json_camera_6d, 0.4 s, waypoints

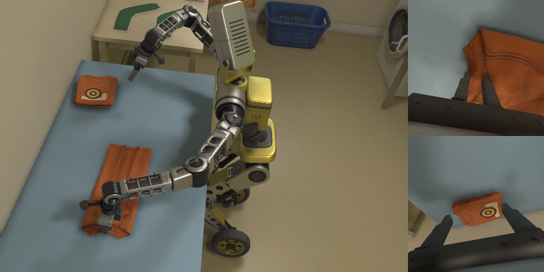R -321 -294 1980, -52 60 62, -6 69 -72, 99. L -348 324 1561, -24 68 69, 10 -69 71, 23. Base. Camera 1368, 10 -71 -70
{"right": {"position": [-0.321, -0.294, 1.980], "rotation": [0.855, 0.406, 0.324, -0.056, 0.693, -0.719], "gripper": 0.099}, "left": {"position": [-0.348, 0.324, 1.561], "rotation": [-0.966, -0.237, -0.101, 0.096, -0.694, 0.714], "gripper": 0.023}, "base": [0.000, 0.000, 0.000]}

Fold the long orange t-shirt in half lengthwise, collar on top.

{"right": {"position": [-0.321, -0.293, 1.980], "rotation": [0.855, 0.405, 0.324, -0.056, 0.693, -0.718], "gripper": 0.099}, "left": {"position": [-0.348, 0.326, 1.566], "rotation": [-0.967, -0.234, -0.097, 0.095, -0.688, 0.719], "gripper": 0.015}, "base": [0.000, 0.000, 0.000]}
